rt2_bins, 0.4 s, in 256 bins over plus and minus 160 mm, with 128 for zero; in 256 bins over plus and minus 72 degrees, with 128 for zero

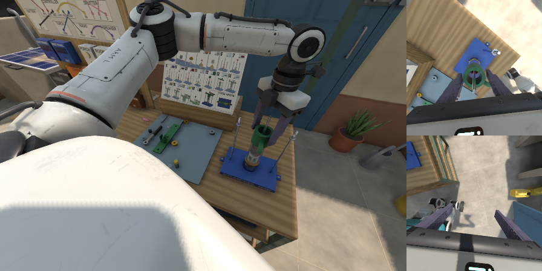R 337 -381 367, 0 0 -100, 0 -100 0, 128. L 509 153 216, -1 1 -100, -38 -92 0, 72. Base. Head 45 46. Camera 128 57 551, 50 49 -71, 70 -71 0

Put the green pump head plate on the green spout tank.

0 128 128 128 128 128 128 0 120 138 167 128 128 128 111 128 128 128 128 128
